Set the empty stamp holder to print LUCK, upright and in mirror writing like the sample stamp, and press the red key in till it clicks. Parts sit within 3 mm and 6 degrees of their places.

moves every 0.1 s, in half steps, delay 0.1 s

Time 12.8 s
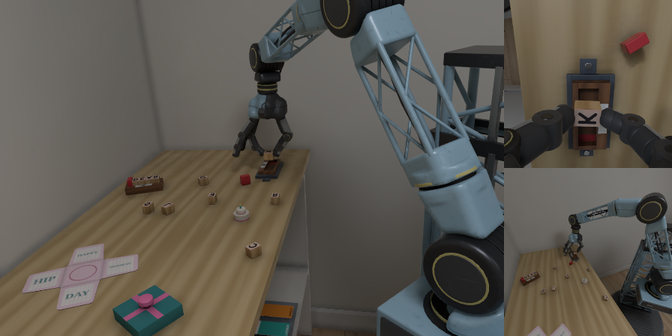C521 R505606559496600501404495526023t500475675i530595676m500521677r470595676e549502455

R502504499
hold
hold
hold
hold
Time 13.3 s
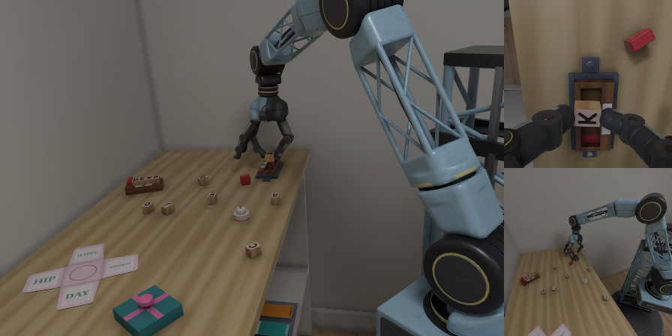C521 R506606559496600502404496527023t500475675i530595676m500521677r470595676e549502455

R493514499500494500500
R488528496500490500500
R488530498
R496520500
R500514500
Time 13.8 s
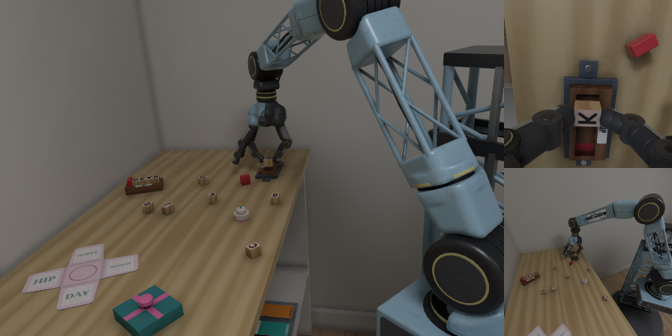C521 R504610558496600501403496523023t500475675i530595676m500521677r470595676e548503456

R499514498
R499512496
R500510496
R500506496
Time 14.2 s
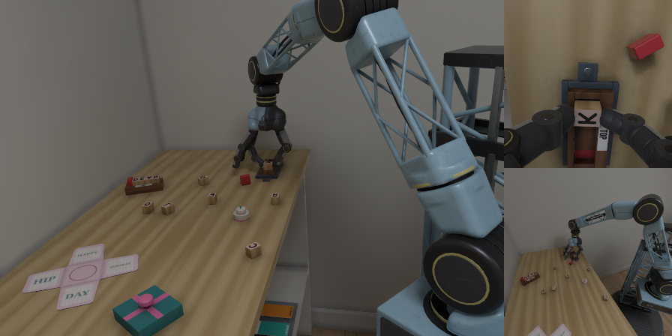C521 R504613558496600501403496523023t500475675i530595676m500521677r470595676e547504456

hold
hold
hold
R500502500t500504499m500494499
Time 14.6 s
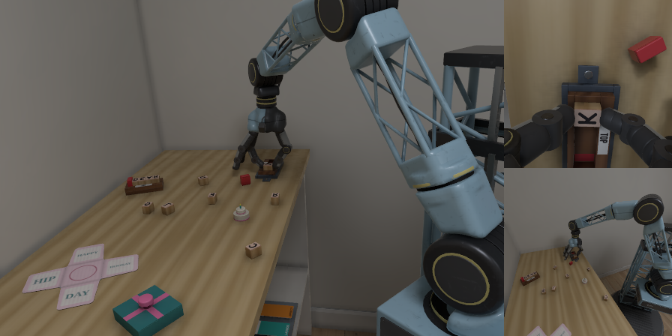C521 R504614558496600501403496523023t500475675i530595676m500521677r470595676e547504456

R500504500t500501500m500499500
Rt500499500m500501500
Rt500499500
Rt500499500m500501500
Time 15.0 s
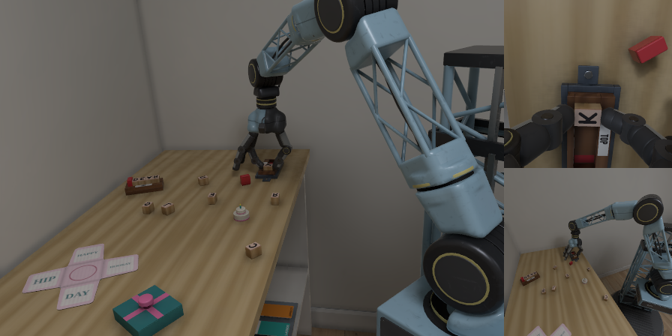C521 R504615558496600501403496523026t500474676i530595676m500523678r470595676e547504456

Rt500498500
Rt500494500i500502499m500505500r500502499
Rt500493500i500515492m500508500r500515492
Rt500495500i500522487m500506500r500519489
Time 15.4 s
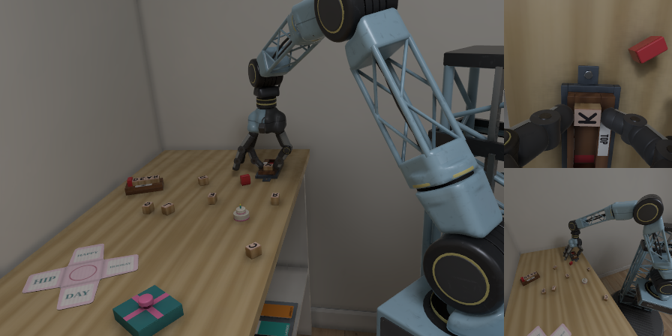C521 R504615558496600501403496523031t500471676i530596676m500525678r470596676e547504456

Rt500498500i500522485r500523485
R500498500i500514490r500516489
R500486500i500510492r500511491
R500472496500498500500r500506495
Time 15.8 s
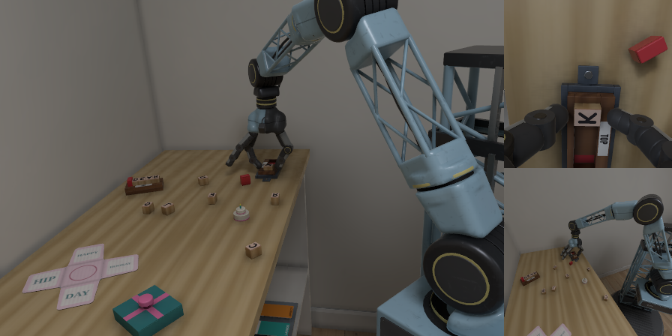C521 R504615558496600501403496523039t500467676i530620661m500530678r470621661e547504456

R498452475500492500500
R495440446500484500500i500502498
R489444409500478500500r500505496
R487460382500474500500
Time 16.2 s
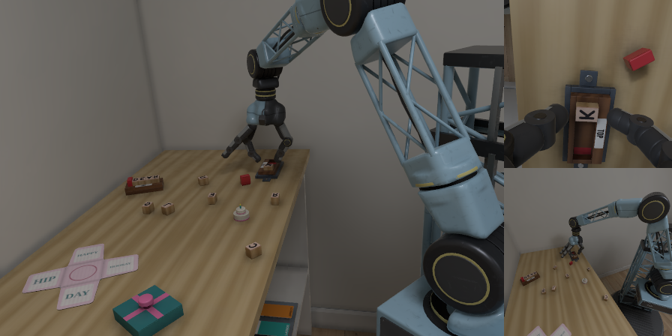C521 R503606553496600501402495517039t500467676i530624658m500530678r470621660e551500451

R486478368497474499500r500503498
R486488363497472499500
R484496364497472499500
R484498364500472500500
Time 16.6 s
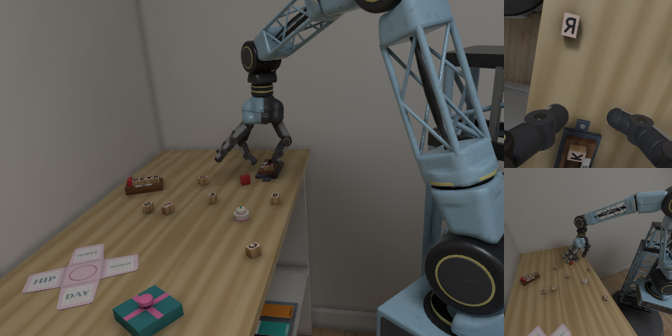C521 R500600528495600500400495499039t500467676i530625657m500530678r470625656e561492434

R485498366498472501500
R484500364497472499500
R484500364497472499500
R484500364497472499500
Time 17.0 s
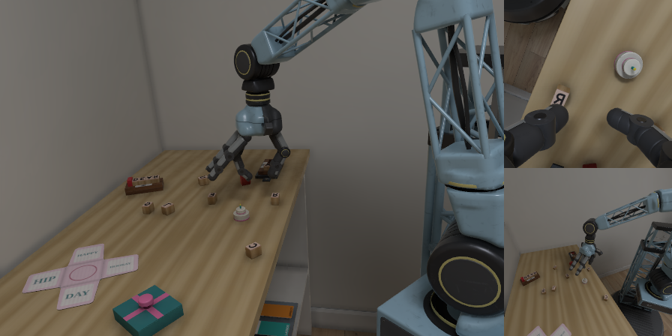C521 R497600496496600500403496476039t500467676i530625657m500530678r470624658e575486417

R487500365498472501500
R485504366498472501500
R484508364498472501500
R484514369497474499500
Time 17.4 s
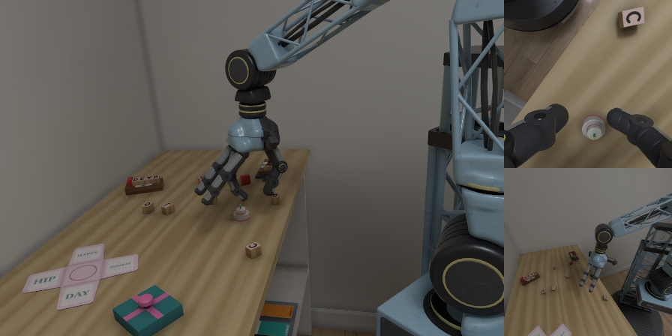C521 R494601469495600499410496457039t500467676i530625657m500530678r470624658e585485408

R487522389497478499500
R490526416497482499500
R492526449498488501500
R494522474498492501500
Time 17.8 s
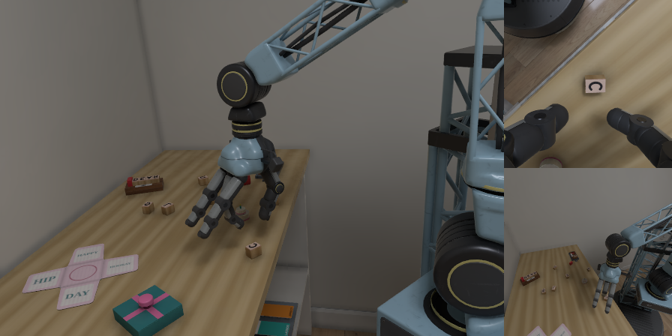C521 R491605448497600498417496444039t500467676i530625657m500530678r470624658e589485405

R499514492
hold
R500500500498500501500
R500500500
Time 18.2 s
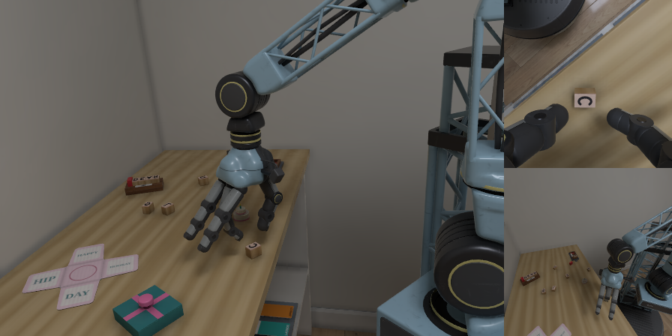C521 R491607446496600498418496442039t500467676i530625657m500530678r470624658e588485405

hold
R501502502
R503512501500498500500
R503526503500496500500
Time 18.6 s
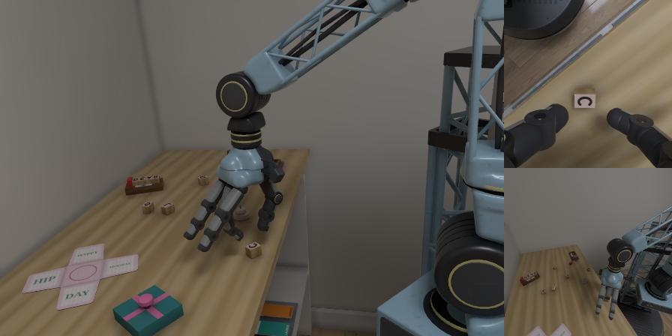C521 R491608446496600497419495442039t500467676i530625657m500530678r470624658e588485406

R503536503500496500500
R503540501500496500500
R502532499
R500520500
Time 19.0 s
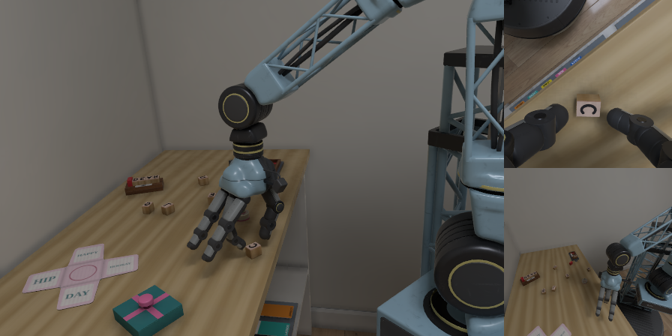C521 R492615446496600497420495440039t500467676i530625657m500530678r470624658e584485407

hold
hold
R500500500
hold
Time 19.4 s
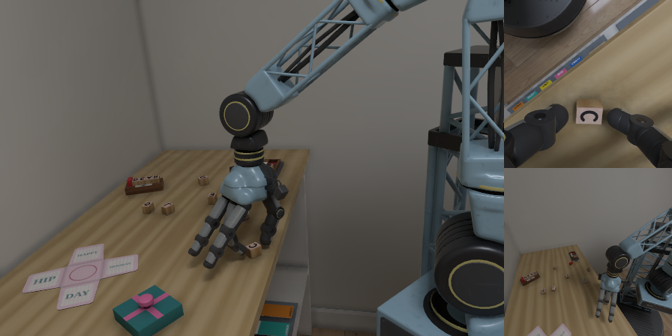C521 R492617446496600497420495440039t500467676i530625657m500530678r470624658e583485407

Rt500502500m500499500
R500502500t500505500m500495500
R500504500
Rt500505500
Rt500505500m500495500
Rt500505500
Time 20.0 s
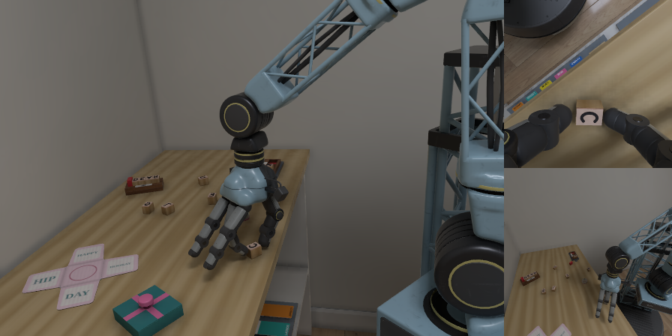C521 R492617446496600497420495440030t500472676i530625657m500526678r470624658e583485408

Rt500505500m500495500
Rt500501500m500499500
Rt500503499i500498502m500494498r500499500
Rt500506498i500493506m500489496r500496503
Rt500508497m500487495r500492506
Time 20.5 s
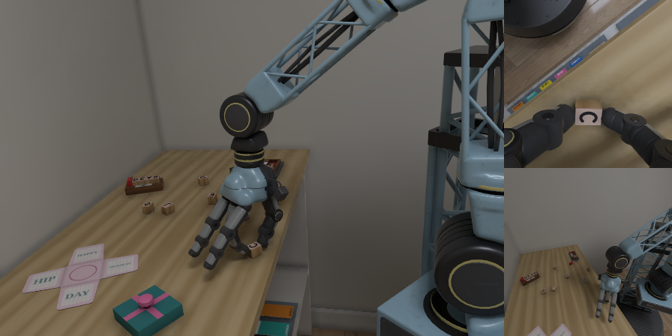C521 R492617446496600497420495440025t500475676i530624658m500523678r470622660e583485408

R500498500i500492506r500493506
R500484500t500509497i500492506m500487496r500495504
R501466502500504500500i500492506r500497502
R502452510500522500500i500492505r500497502
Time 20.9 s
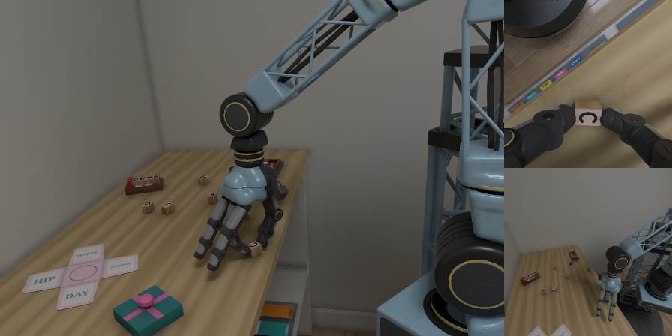C521 R492615446496600497420495440023t500476676i530614665m500522677r470611668e585485407

R505446522500542500500i500492505
R505448545500562500500i500492505r500498501
R508456563500572500500i500492505r500497502
R507468577500576500500i500492505
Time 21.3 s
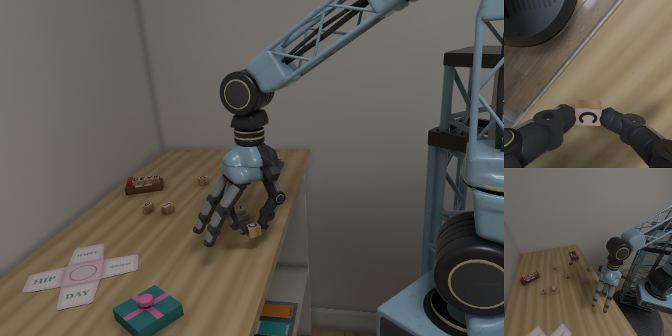C521 R493605453495600499405495469023t500476676i530605671m500522678r470608670e589485406

R508476579500576500500i500493503r500497502
R509484581499578498500i500496502r500499501
R509490582500578500500
R509494582500578500500i500497501
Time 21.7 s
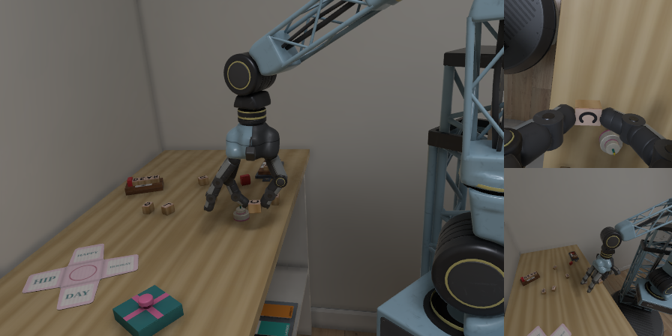C521 R494600469496600501403496524023t500476676i530597675m500522678r470606672e585485408

R509494582500576500500r500502499
R508498583500576500500
R509500582502576499500
R510500584502578499500
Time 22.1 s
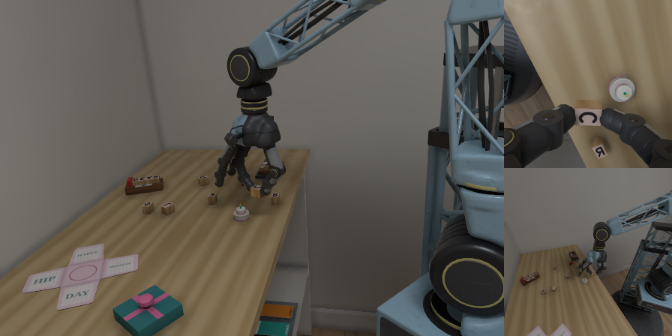C521 R496600486497600503430496571023t500476676i530594676m500522678r470607671e578486414

R509500582500578500500
R509500582501576502500e468508539
R508500583502576499500
R509498587502580499500
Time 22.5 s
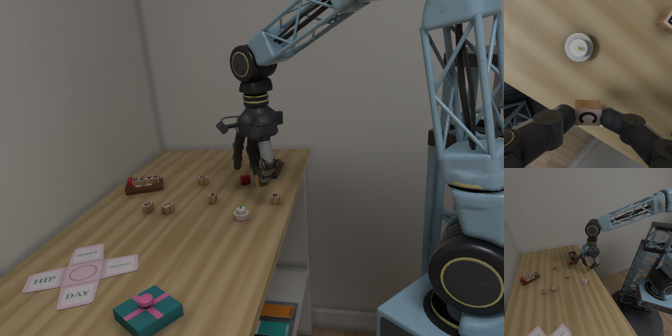C521 R498600502499600504476496597023t500476676i530594676m500522678r470607671e571488421

R507500588500580500500
R509500582501576502500
R509500582503576501500
R510500584502578499500
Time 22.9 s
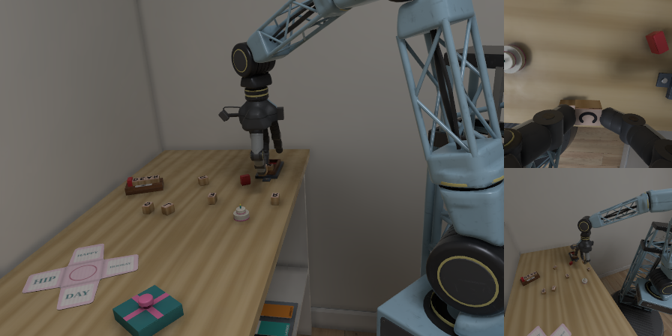C521 R500600520501600504532496595023t500476676i530594676m500522678r470607671e562491430

R508500583500578500500
R508504585500576500500
R509504582502576499500e458526551
R509506582502576499500
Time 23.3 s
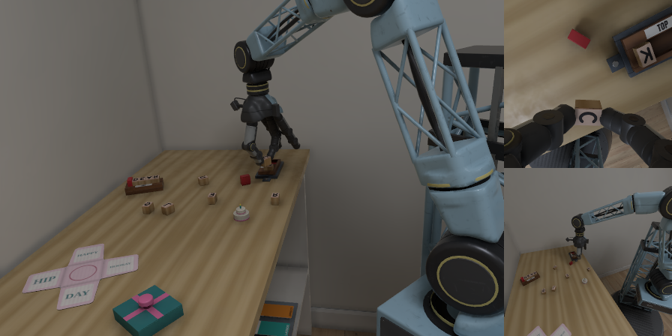C521 R502600536503600502573496569023t500476676i530594676m500522678r470607671e554494438

R510508584503578501500
R508512583501578502500
R508514579500574500500
R507520566500564500500
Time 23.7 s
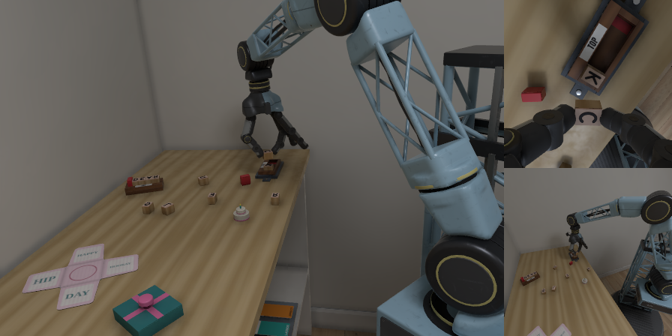C521 R504602555504600500599496513023t500476676i530594676m500522678r470607671e542504452

R507524549502550499500
R505522528503534501500
R503518514502522499500
hold
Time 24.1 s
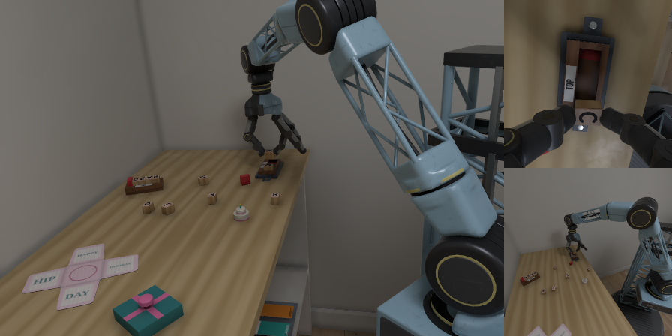C521 R505606563505600499598495482023t500476676i530594676m500522678r470607671e538508457

R500502500
hold
hold
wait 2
R499506496
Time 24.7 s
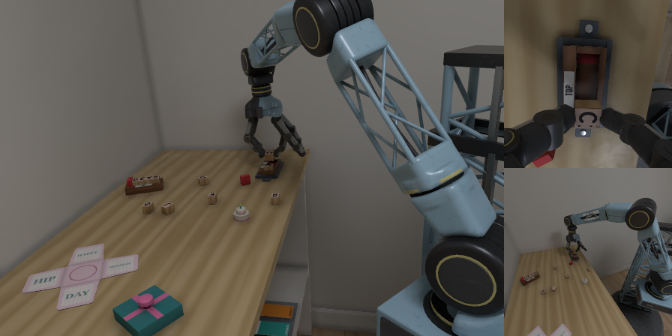C521 R505607564505600499597495478023t500476676i530594676m500522678r470607671e537509458

R498512494
R498520494
R499524498
R500524500
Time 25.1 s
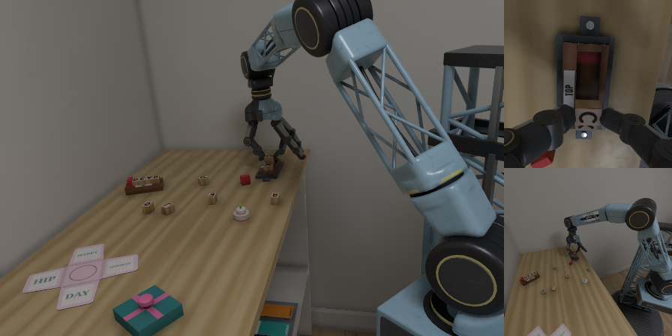C521 R505611563505600499597495478023t500476676i530594676m500522678r470607671e536509458

R500518500e505502507
R500510496e508498503
R500506496e504498499
R498502494
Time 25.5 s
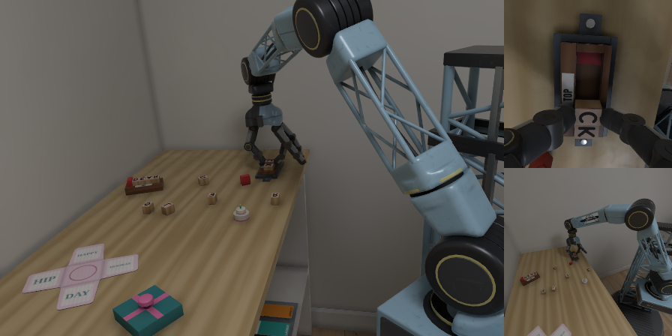C521 R505613562505600499597495478023t500476676i530594676m500522678r470607671e537509458

hold
hold
hold
hold
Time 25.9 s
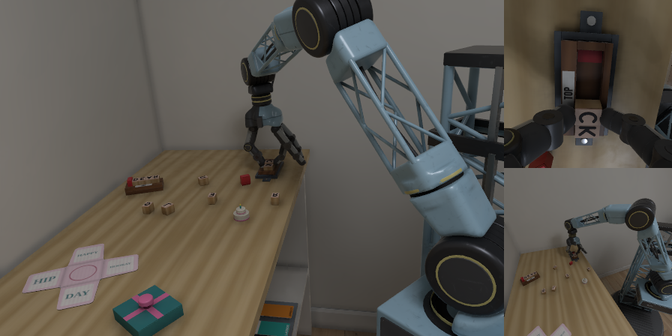C521 R505614562505600499597495478023t500476676i530594676m500522678r470607671e537509458

hold
hold
R499500498
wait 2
R499502498t500504498m500494498r500501500
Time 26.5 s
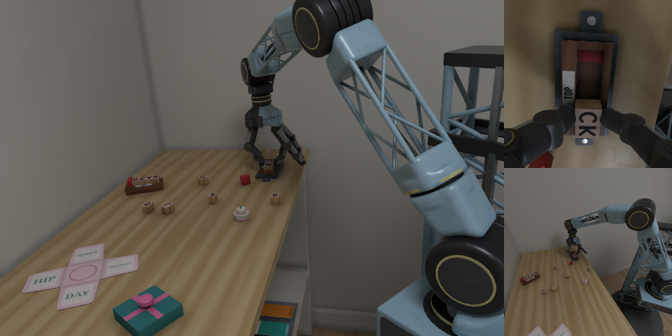C521 R505614562505600499597495478023t500476676i530594676m500522678r470607671e537509458

R499504498t500499500m500499500
Rm500501500
Rt500499500r500501500
Rt500499500m500501500
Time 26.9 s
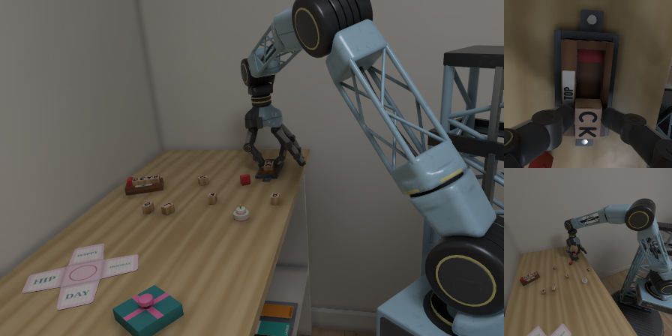C521 R505614562505600499597495478026t500474676i530594676m500524678r470607671e537509458

Rm500501500
Rt500495500i500502499m500505500
Rt500492500i500515492m500507500r500509494
Ri500517491m500505500r500512491
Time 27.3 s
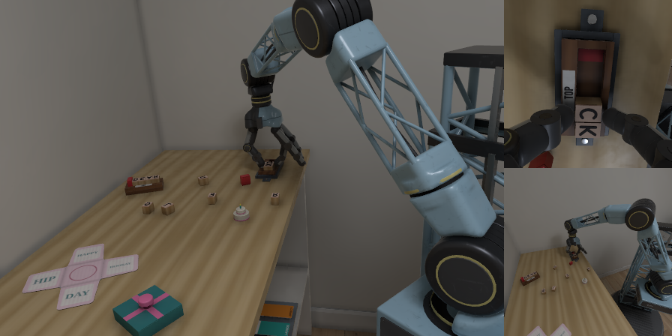C521 R505614562505600499597495478031t500472676i530595676m500526678r470607671e537509458

Rt500496500i500517490r500514489
Rt500499500i500515489
R500488500i500513490r500509492
R497474499i500510492r500505496
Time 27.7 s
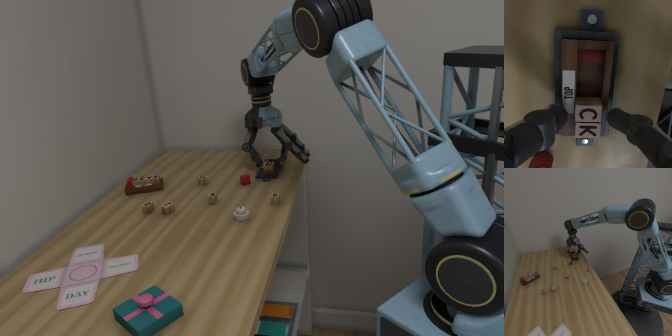C521 R505614562505600499597495478040t500467676i530618662m500530678r470619662e537509458

R478458494501492502500r500505496
R451452490501482502500i500503498r500505496
R418460483500472500500
R397474479499466498500i500501499
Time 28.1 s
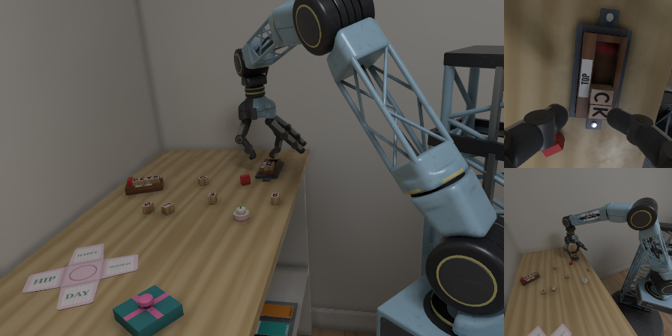C521 R496605560504600500599496489040t500467676i530625657m500530678r470624658e536509456

R384490475499462498500
R382496474500462500500
R383502476501464502500
R384506475499464503500
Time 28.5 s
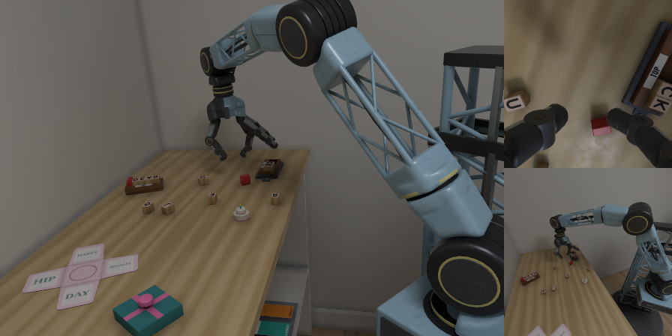C521 R475603556505600501599495512040t500467676i530624657m500530678r470625657e529512456

R403510479500470500500e467530513
R424514483500476500500e475526512
R455516490501484502500e481516507
R474516495499490503500
